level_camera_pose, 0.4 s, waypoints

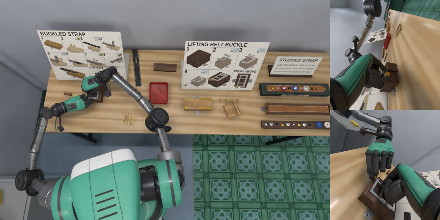R -410 1087 417, -25 97 -6, -95 -25 -19, 0, tips 21 44 81, 19 41 121, 6 43 74, -10 40 66, -22 38 60. L -418 1097 376, 25 75 61, -95 31 1, 1, tips 15 -35 123, 16 -59 125, 6 -44 69, -10 -40 60, -21 -40 55. Base. Camera 1149, 1 96 28, 100 -1 0
R398772354475597494405475481000t500500500i500500500m500500500r500500500l500500500 L396774344525575561405531501001t500500500i500500500m500500500r500500500l500500500 B500500500

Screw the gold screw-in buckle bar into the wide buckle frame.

R398772356475597495405475481000t501500500i497504501r500499500 L396775345474575561406467501000t502490497i501511496m500500495r500499497l500499497
